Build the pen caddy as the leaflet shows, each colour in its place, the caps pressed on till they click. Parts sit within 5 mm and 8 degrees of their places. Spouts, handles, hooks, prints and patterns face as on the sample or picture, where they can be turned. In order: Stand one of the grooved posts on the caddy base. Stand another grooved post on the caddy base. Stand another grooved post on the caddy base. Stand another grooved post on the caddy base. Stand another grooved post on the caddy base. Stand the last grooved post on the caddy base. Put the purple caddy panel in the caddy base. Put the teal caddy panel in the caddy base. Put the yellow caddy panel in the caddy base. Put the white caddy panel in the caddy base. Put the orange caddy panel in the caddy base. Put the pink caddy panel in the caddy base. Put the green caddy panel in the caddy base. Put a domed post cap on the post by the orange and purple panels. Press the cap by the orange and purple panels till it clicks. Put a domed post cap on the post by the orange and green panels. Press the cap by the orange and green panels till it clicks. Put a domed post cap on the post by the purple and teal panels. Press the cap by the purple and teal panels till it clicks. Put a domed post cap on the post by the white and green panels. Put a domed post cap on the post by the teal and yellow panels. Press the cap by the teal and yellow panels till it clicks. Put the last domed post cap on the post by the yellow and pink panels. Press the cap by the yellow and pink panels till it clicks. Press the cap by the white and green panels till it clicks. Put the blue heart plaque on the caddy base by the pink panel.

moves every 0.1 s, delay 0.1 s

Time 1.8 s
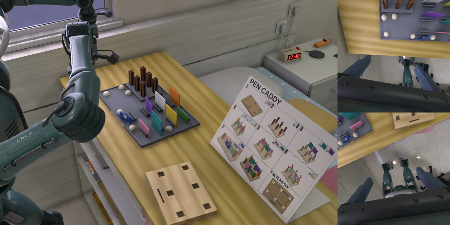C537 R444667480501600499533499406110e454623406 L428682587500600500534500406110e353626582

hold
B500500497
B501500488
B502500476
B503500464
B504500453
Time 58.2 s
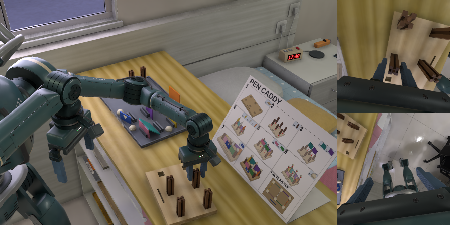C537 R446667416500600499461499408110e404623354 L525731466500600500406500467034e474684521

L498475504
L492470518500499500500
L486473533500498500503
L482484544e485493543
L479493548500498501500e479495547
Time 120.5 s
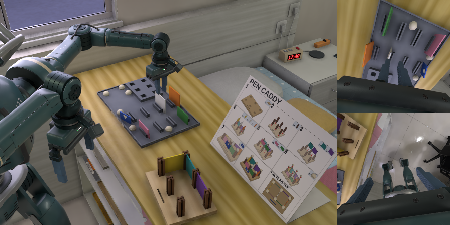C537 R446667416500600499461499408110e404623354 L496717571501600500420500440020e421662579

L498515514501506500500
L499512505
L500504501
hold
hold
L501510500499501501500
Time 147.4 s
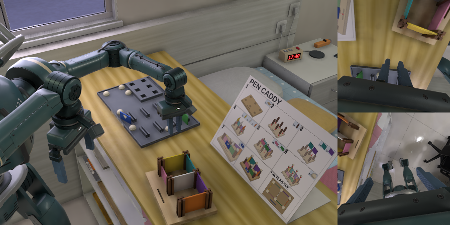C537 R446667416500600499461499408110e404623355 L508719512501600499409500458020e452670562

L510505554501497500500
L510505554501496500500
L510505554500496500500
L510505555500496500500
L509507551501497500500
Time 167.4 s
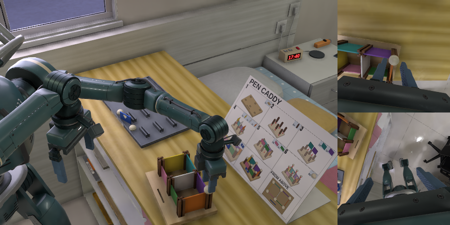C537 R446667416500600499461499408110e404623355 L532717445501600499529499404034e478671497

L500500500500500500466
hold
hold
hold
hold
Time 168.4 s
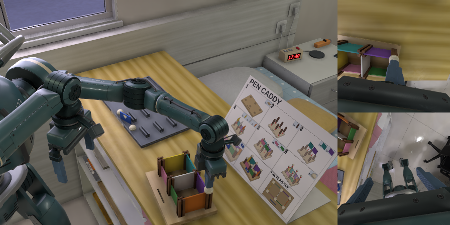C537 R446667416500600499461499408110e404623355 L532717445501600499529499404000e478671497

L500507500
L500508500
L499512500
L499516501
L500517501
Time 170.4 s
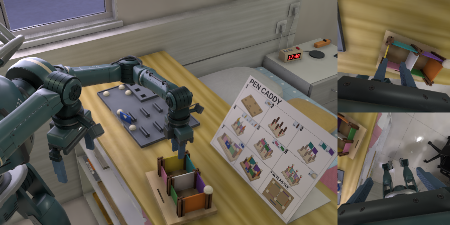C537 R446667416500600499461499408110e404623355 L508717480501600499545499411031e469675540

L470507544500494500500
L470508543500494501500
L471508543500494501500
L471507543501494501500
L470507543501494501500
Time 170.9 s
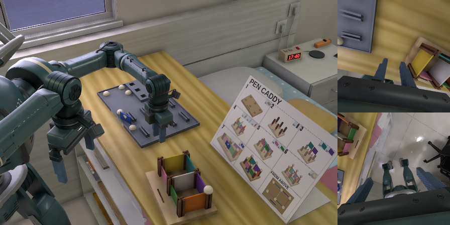C537 R446667416500600499461499408110e404623355 L493721505501600499555499416031e451672564

L470507543500494501500
L471507543500494500500
L471507543500494500500e451479518
L471507543500495500500
L471508542500495500500
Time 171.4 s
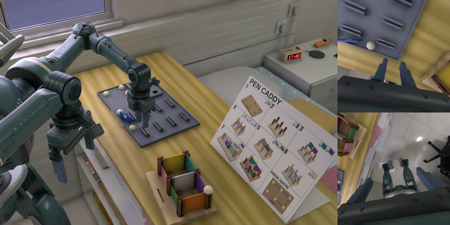C537 R446667416500600499461499408110e404623355 L477725528501600500564499423031e425661578

L473510539500495501500
L482514527500496501500
L491518513
L497512505
hold
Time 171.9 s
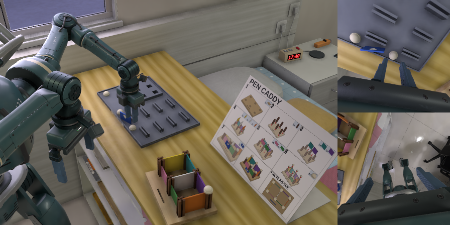C537 R446667416500600499461499408110e404623355 L468732543500600499568499427031e407653581

L500500500
hold
L501502500
L501508500501498500500
L502515499501497500500
L502518499
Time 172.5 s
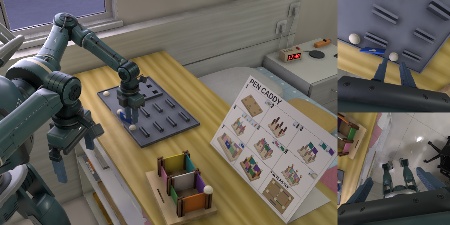C537 R446667416500600499461499408110e404623355 L468733543500600500569500428031e408653581

L500518500
L499517500
L500514500
L500508500
L500504500
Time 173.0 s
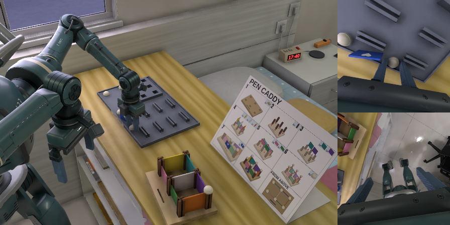C537 R446667416500600499461499408110e404623355 L468743543500600501570500429031e412654581

hold
L500500500500500500469
hold
hold
hold
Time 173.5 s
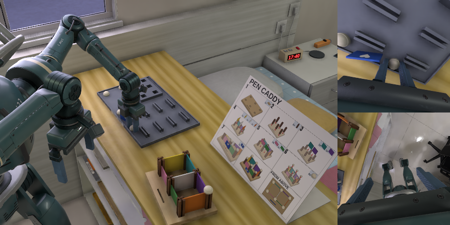C537 R446667416500600499461499408110e404623355 L468744543500600501570500429027e413654580

L500497500
L500487500
L501475498
L505466489500501500500e495502501
L510463479500502500500e506507500
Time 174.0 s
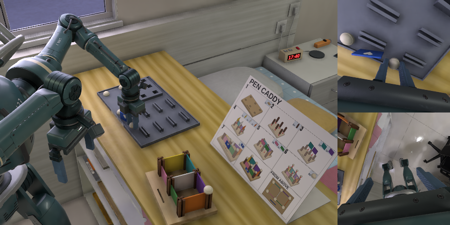C537 R446667416500600499461499408110e404623355 L468738543500600501570500429027e411653581

L515472467500504500500e524514498
L518484458500505500500
L521489453500506500500
L521491452500506500500
L521492453500506500500
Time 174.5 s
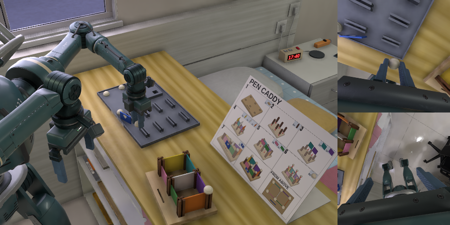C537 R446667416500600499461499408110e404623355 L476725524501600501565500424027e425661578

L520492454499505500500
L521491453499505500500
L521491453500506500500
L520492453500506500500
L520491453500505499500
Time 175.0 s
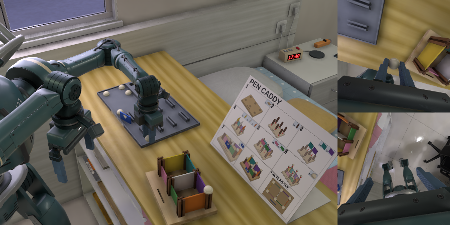C537 R446667416500600499461499408110e404623355 L487720498500600501556500417027e451672564

L520491454500505499500
L521491453500506500500
L521492453499506500500e528498457
L520491453499506500500e524496457
L520491454500505499500
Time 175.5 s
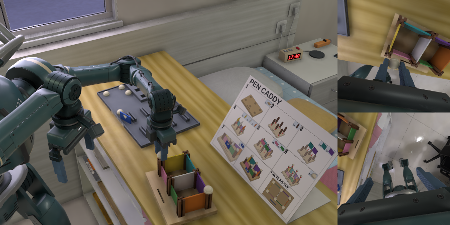C537 R446667416500600499461499408110e404623355 L497715472500600500547500412027e469675540

L520491454500505499500
L521491454500506499500
L520493454500506500500
L518504459499505500500
L515516467499504499500
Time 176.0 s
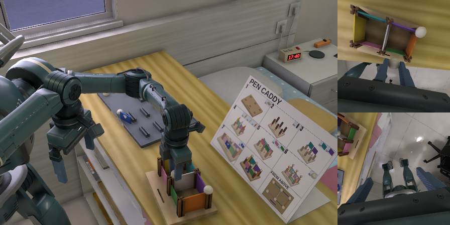C537 R446667416500600499461499408110e404623355 L508710447500600501538501407027e478672513

L509521482
L504518494
L501510500
L500504500
L500501500
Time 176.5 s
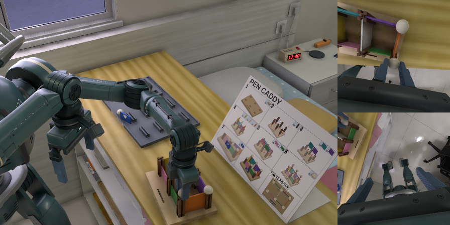C537 R446667416500600499461499408110e404623355 L512718437501600500534500406027e478675503

hold
hold
L498503500499500502500
L496505500499500503500
L497505500499500502500
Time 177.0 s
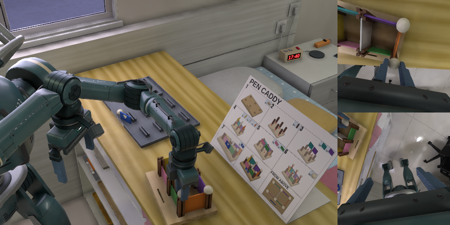C537 R446667416500600499461499408110e404623355 L511719437499600499534500406027e478676503

L499504500
L499504500
L500504500
L500504500
L500504500
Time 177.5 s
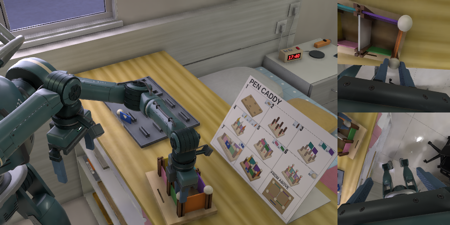C537 R446667416500600499461499408110e404623355 L511721437498600499534500406027e477677504

L500505500
L500505500
L500503500
hold
hold
L500503500500500501510
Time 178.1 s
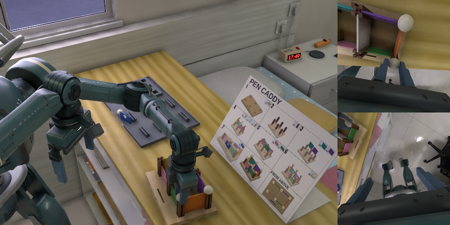C537 R446667416500600499461499408110e404623355 L511722437498600499534499406027e477678504

L500503500500500501507
hold
hold
L500493500500500499500
L500484500501500497500
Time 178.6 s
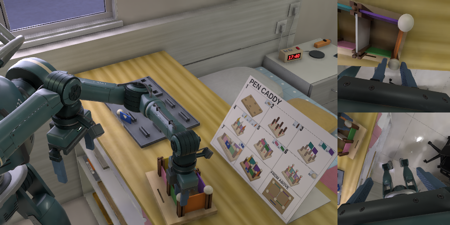C537 R446667416500600499461499408110e404623355 L511723437497600499534500406034e477678504

L500482500501500497466
Le501492501
L500498500
hold
hold
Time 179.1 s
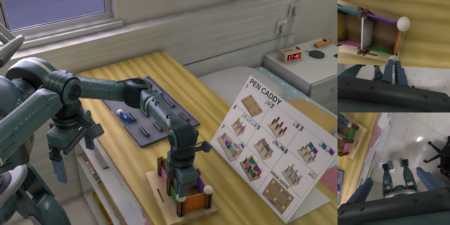C537 R446667416500600499461499408110e404623355 L511718437500600500534500406003e478675504

hold
L500502500
L500505500
L500507500
L499509501
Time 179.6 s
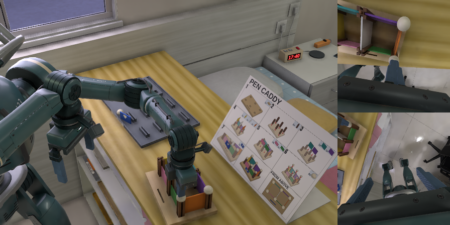C537 R446667416500600499461499408110e404623355 L511718437500600499534499406000e478675504

L499513501
L499516501
L499517501
hold
L500517502
hold
